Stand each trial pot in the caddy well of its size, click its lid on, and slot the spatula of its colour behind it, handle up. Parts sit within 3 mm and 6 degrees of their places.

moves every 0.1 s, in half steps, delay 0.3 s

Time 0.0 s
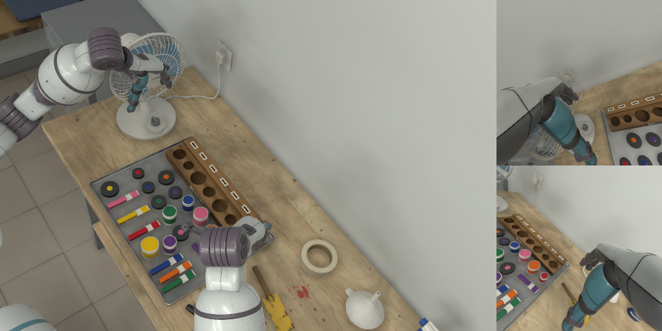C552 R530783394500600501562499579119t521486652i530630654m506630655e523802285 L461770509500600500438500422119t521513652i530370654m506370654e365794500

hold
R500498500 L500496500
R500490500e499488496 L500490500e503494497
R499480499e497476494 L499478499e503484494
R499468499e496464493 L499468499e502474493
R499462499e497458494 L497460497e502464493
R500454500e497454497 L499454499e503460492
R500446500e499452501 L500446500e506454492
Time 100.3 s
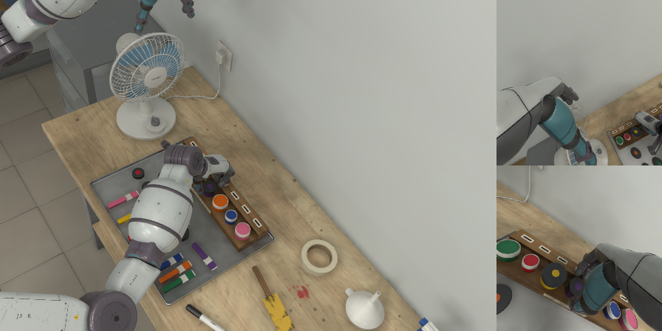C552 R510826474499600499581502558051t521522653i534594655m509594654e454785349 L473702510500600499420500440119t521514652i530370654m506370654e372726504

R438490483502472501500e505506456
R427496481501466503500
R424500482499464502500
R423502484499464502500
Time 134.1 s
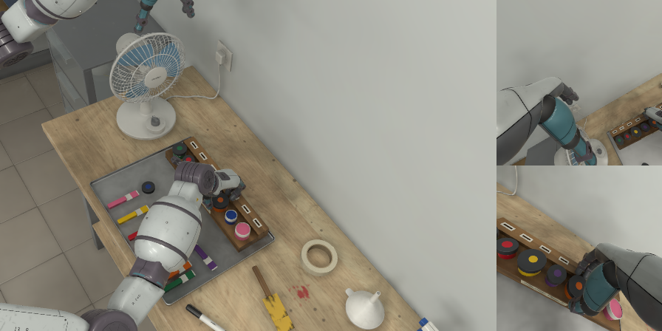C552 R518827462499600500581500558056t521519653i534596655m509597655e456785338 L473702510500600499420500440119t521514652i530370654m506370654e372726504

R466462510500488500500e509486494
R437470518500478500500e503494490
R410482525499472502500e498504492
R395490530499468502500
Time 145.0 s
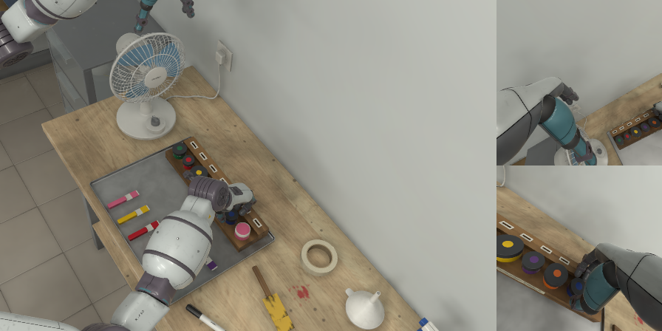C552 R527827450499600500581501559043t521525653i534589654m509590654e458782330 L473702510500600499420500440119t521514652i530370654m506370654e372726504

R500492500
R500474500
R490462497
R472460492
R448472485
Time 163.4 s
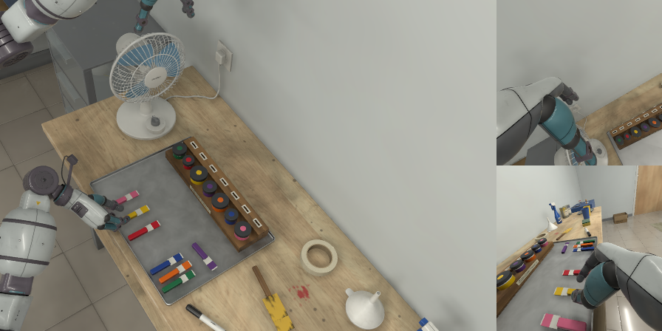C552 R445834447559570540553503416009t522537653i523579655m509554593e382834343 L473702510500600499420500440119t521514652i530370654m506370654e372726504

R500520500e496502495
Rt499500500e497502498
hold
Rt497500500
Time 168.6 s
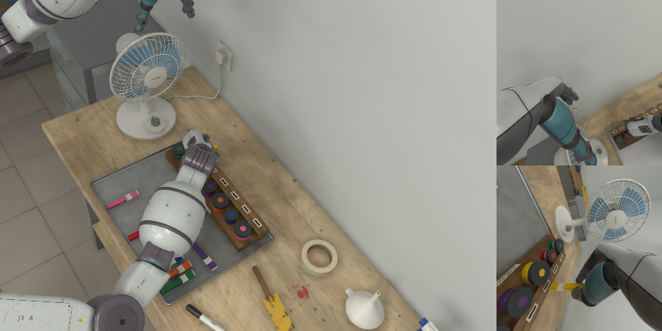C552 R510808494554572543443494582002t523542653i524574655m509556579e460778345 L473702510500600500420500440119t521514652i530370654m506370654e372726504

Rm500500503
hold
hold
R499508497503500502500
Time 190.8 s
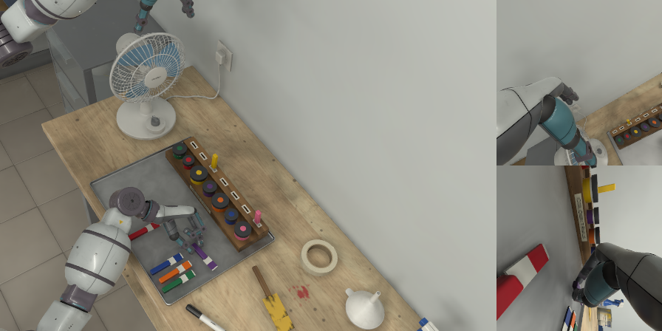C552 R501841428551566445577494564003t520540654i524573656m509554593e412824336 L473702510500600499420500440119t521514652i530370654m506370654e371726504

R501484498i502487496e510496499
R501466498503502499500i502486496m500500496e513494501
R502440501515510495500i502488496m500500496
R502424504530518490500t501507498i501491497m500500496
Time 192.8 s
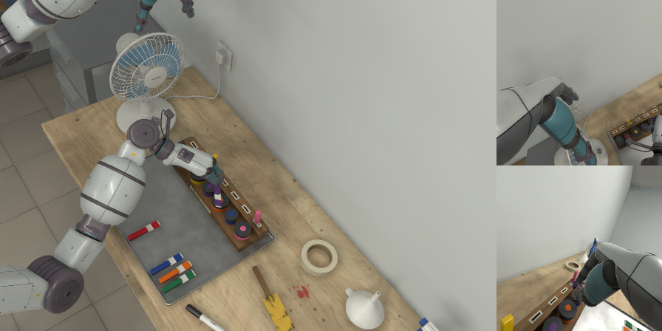C552 R513803464549586510573465441002t520541654i524572656m509556579e416809380 L473702510500600499420500440119t521514652i530370654m506370654e372726504

R511528535537518504500e520480505
R507526519521508504500e510492499
R501520505508502502500e502502497
R500508500t502509497i502491497
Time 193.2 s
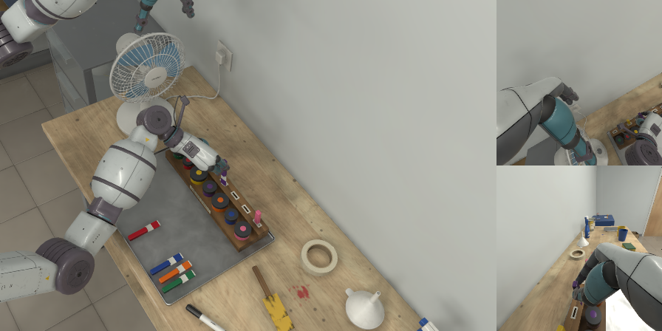C552 R518804478554578531557494418002t520541654i524572656m509556579e422800387 L473702510500600500420500440119t521514652i530370654m506370654e372726504

Rt501506498i501493498m500500501
Rm500500502
Rm500500503
hold
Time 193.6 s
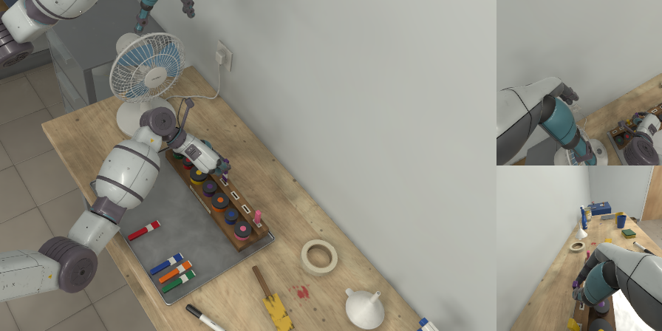C552 R519808481554576536553502415002t520541654i524572656m509556579e424799387 L473702510500600500420500440119t521514652i530370654m506370654e372726504

R500502500
hold
R500500500501500498500
R503502499504500493500
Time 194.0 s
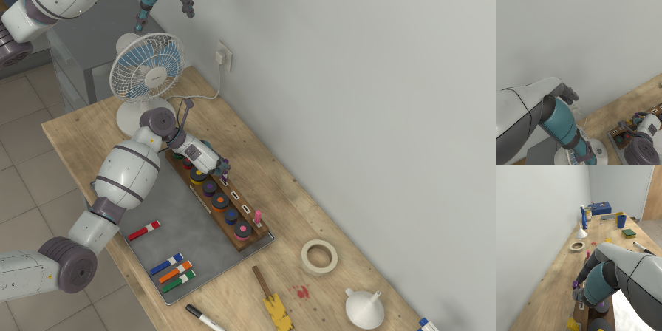C552 R518808481554576536554502416003t520540653i524572656m509555581e424799387 L473702510500600499420500440119t521514652i530370654m506370654e372726504

R504508498509500489500
R502510497
R501508498
R500506500
R500510500
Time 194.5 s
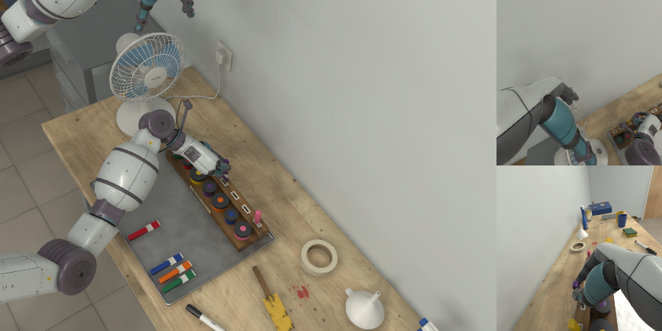C552 R519809481557573538554503416003t520540653i524572656m509556582e423801385 L473702510500600499420500440119t521514652i530370654m506370654e372726504

R500512500
R500510500
Rt501508498
Rt501509498i501491497m500500499
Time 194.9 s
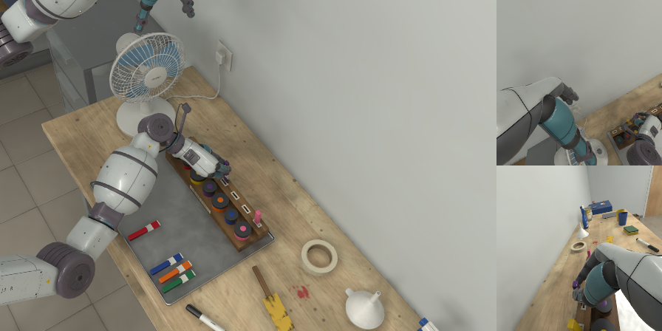C552 R519810481558571539554503416003t520541653i524572656m509556582e422802384 L473702510500600499420500440119t521514652i530370654m506370654e372726504

Rt501510498i502490497m500500498
Rt501511497i502489496
Rt501512497i502488496m500500498
R502502501
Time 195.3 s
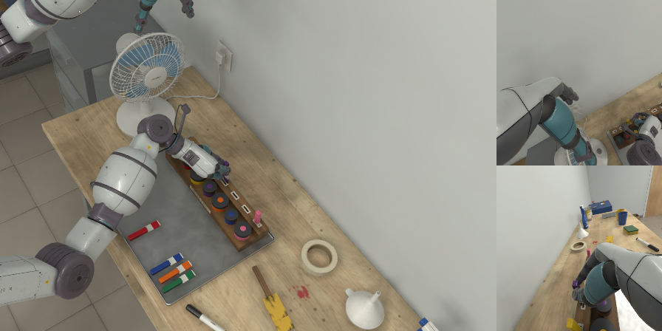C552 R519811481558571540554503416002t521541653i524572656m509556582e422802384 L473702510500600499420500440119t521514652i530370654m506370654e372726504

R502490501t500512497
R502484501
R503480502t501511497i501489497
Rt502507498i501492498
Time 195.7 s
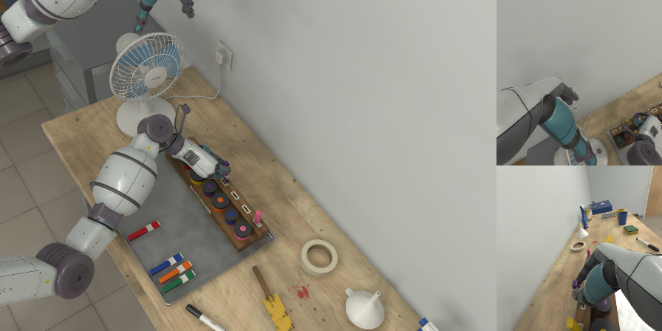C552 R519811481558571540554503416002t521541653i524572655m509556579e422802384 L473702510500600499420500440119t521514652i530370654m506370654e372726504

R500500500i501493498m500500501
R500506500t502506499m500500502
Rm500500503
hold
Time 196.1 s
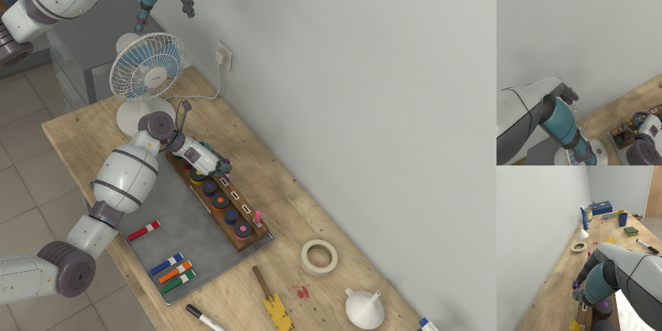C552 R519808481558572539554503416002t520541653i524572656m509556579e423801385 L473702510500600499420500440119t521514652i530370654m506370654e372726504

hold
hold
R498504499
R498508499
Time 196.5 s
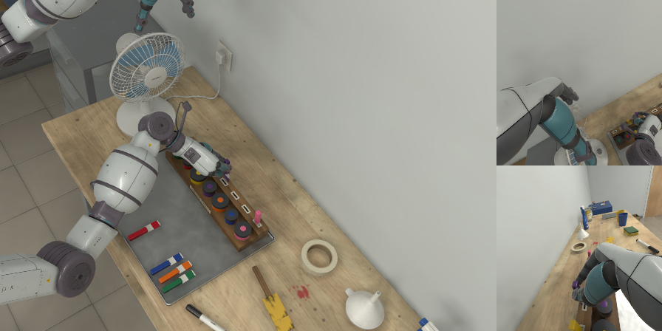C552 R519808481558571539554503416003t521540654i524572655m509555581e422801385 L473702510500600500420500440119t521514652i530370654m506370654e372726504

R498510499
R500510500
R499510502
R500510500
R500508500
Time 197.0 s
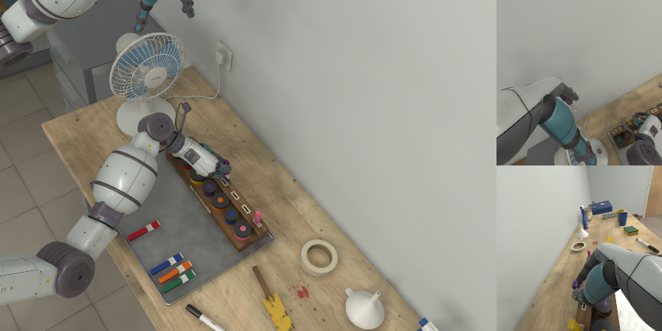C552 R519810481558571539554503416003t521540654i524572655m509556582e422802385 L473702510500600499420500440119t521514652i530370654m506370654e372726504

R500508500498500499500t500509498i501493498
Rt500510497i501492497m500500499
R502506501500500500500t500511497i502491497m500500498
Rt500512497i502489497
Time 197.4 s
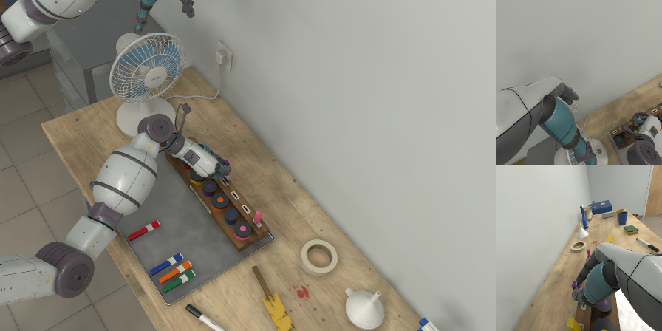C552 R519811481558571539554503416003t521540654i524572655m509556582e422802384 L473702510500600500420500440119t521514652i530370654m506370654e372726504

R502500501t500512496i502487496m500500498
R502490501
R502484501
R502482501t502510498i502489497m500500499
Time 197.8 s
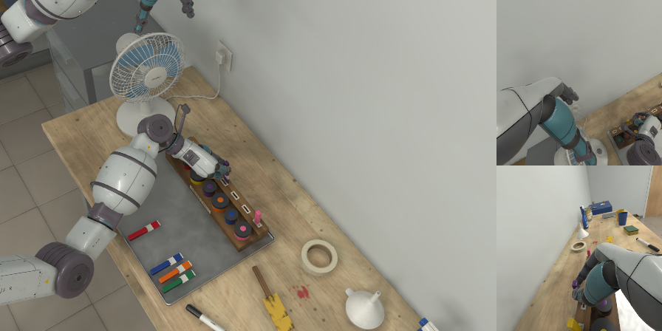C552 R519811481558571539554503416002t521541654i525572655m509556580e422802384 L473702510500600499420500440119t521514652i530370654m506370654e372726504

R500490500t502507499i501492498
R498500499t502506499i501493498m500500501
R500504500m500500502e505498496
R500504500m500499503
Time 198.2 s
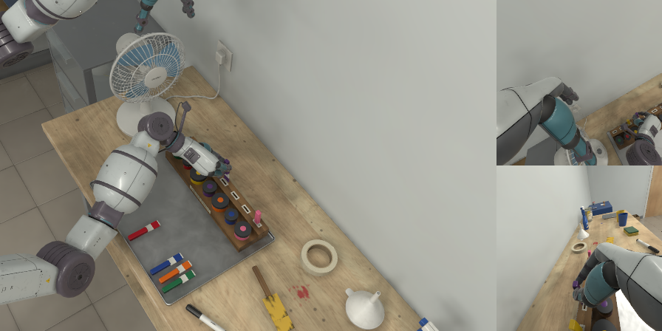C552 R519809481558571539554503416002t520541653i524572655m509556579e422801385 L473702510500600499420500440119t521514652i530370654m506370654e372726504

hold
hold
hold
hold
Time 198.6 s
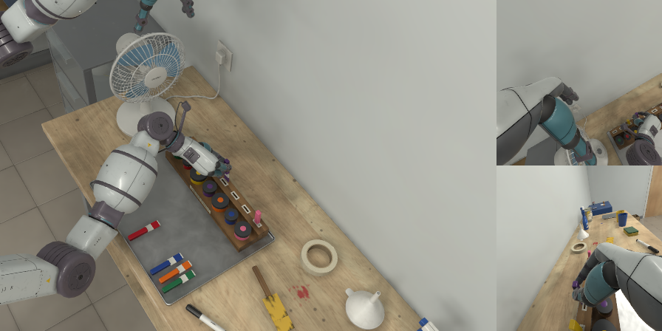C552 R519808481558571539554503416003t520540654i524572656m509555581e423801384 L473702510500600500420500440119t521514652i530370654m506370654e372726504

R501504498
R500508496
R500512496
R501510498
R500510500
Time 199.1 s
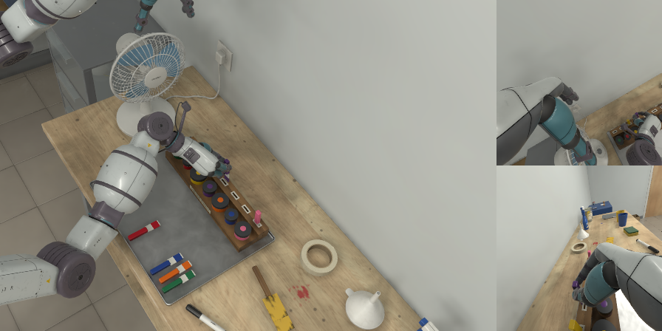C552 R519809481558571539554503416002t520540654i524572656m509555582e423801384 L473702510500600500420500440119t521514652i530370654m506370654e372726504

R500510500
hold
R500508500t501508498
Rt501509497i501491497m500501499
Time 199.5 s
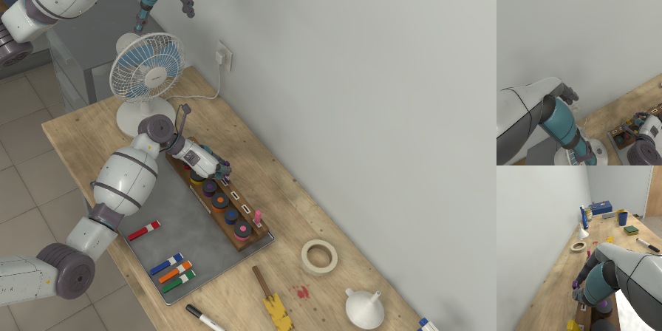C552 R519810480558571539554503416002t521540654i524572655m509555582e422802384 L473702510500600500420500440119t521514652i530370654m506370654e372726504

Rt500510497i501490497m500501498
Rt501511497i502489497
R502500501t501513497i502488496m500500498
R502490501
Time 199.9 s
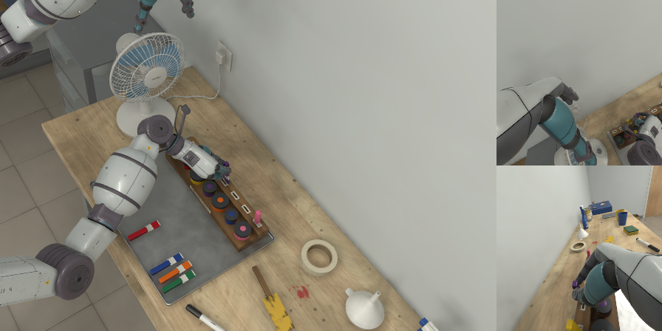C552 R519811480558571539554503416002t521541654i524572655m509555582e422802384 L473702510500600500420500440119t521514652i530370654m506370654e372726504

R501484503
R500482504t501511497i501490497
R498490503t501508498i501493498
R499500502t502506498i501494498m500500501
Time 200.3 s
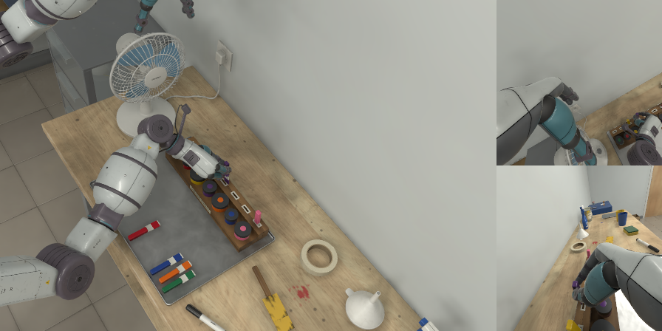C552 R519810480558571539554503416002t520541654i524572655m509555579e422802384 L473702510500600499420500440119t521514652i530370654m506370654e372726504

R500504500m500500502
R500504500m500500503
Rt501507499
R500502500
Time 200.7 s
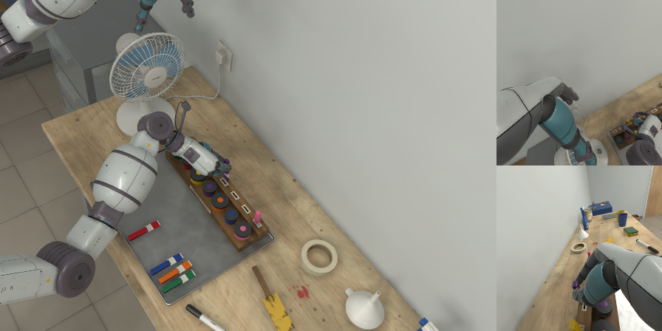C552 R519808481558571539554503416003t521541653i524572655m509555580e422801385 L473702510500600500420500440119t521514652i530370654m506370654e372726504

hold
hold
R499504502
R498508503
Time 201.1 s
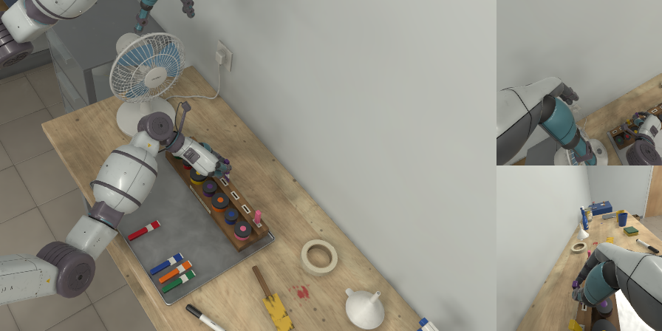C552 R519809481558571539554503416003t521540654i524572655m509555582e422801385 L473702510500600499420500440119t521514652i530370654m506370654e372726504

R498510503
R499510502
R498510499
R498510499
hold
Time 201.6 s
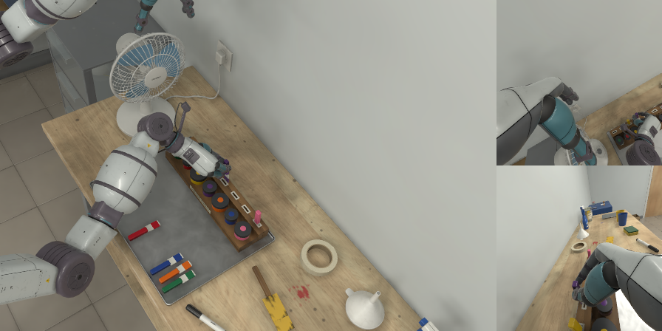C552 R519809481558571539554503416003t521540654i524572655m509555582e422801385 L473702510500600500420500440119t521514652i530370654m506370654e372726504

Rt501508498i501492498
R502506501t500509498i501491498m500500499
Rt500510497i501490497m500500498
Rt500511497i501489497
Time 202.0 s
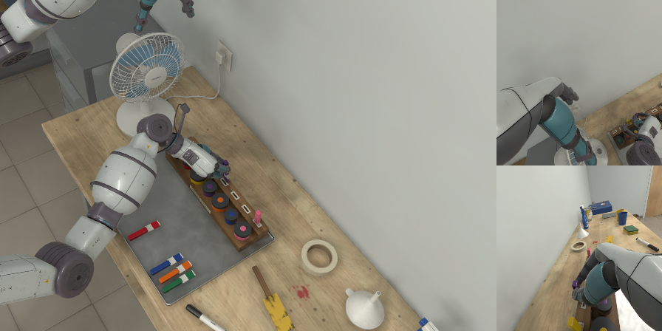C552 R519811481558571539554503416003t521541654i524572655m509555582e422802385 L473702510500600500420500440119t521514652i530370654m506370654e372726504

R502500501t501513496i502488496m500500498
R502490501
R503484502
R504480500t501511497i501489496m500500499
